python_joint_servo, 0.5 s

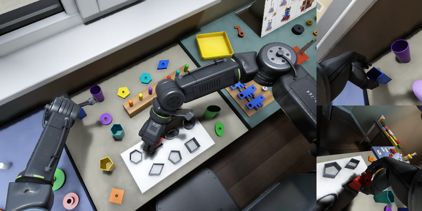R joints 85 17 -97 94 113 -55 -51, 406 84 874, 0 1 -100, -47 88 1, 36, tips 13 12 105, 21 61 106, 5 60 105, -8 36 47, -18 35 43. L joints 97 39 -120 75 69 -41 59, 670 269 854, 0 0 -100, -99 -12 0, 43, tips 13 -11 105, 20 -67 105, 5 -67 105, -8 -34 55, -18 -33 50. Torso joints 664. Base. Camera 300 172 1535, 29 -24 -93, -54 -84 5
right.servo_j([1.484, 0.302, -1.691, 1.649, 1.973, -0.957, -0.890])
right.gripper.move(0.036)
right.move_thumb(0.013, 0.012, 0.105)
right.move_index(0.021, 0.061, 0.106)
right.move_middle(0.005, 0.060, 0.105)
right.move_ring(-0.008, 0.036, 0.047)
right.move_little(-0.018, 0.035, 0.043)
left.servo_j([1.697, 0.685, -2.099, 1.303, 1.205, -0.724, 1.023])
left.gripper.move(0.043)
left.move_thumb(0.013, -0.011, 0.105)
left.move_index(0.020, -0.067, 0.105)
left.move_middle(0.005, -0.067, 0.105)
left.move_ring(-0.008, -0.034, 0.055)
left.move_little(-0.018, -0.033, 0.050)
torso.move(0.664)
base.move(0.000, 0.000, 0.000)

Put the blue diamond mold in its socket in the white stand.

right.servo_j([1.439, 0.296, -1.705, 1.623, 1.945, -0.936, -0.914])
right.gripper.move(0.017)
right.move_thumb(0.018, 0.055, 0.088)
right.move_index(0.018, 0.037, 0.097)
right.move_middle(0.004, 0.039, 0.096)
right.move_ring(-0.009, 0.036, 0.047)
left.servo_j([1.653, 0.669, -2.097, 1.269, 1.182, -0.695, 1.036])
left.gripper.move(0.020)
left.move_thumb(0.014, -0.033, 0.101)
left.move_index(0.020, -0.055, 0.104)
left.move_middle(0.005, -0.055, 0.102)
left.move_ring(-0.008, -0.034, 0.054)
left.move_little(-0.018, -0.033, 0.049)
